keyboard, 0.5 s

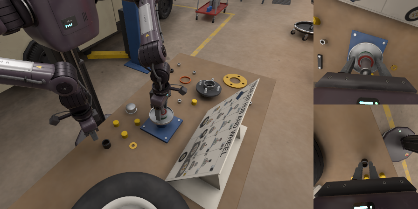R -271 568 404, 1 100 0, -55 0 84, 19. L 0 570 520, 0 100 0, -39 0 -92, 63. Base. Camera 664, -3 71 71, 100 4 0

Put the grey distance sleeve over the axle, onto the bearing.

R> d21 f16 w5 z35 L> d1 r38 w2
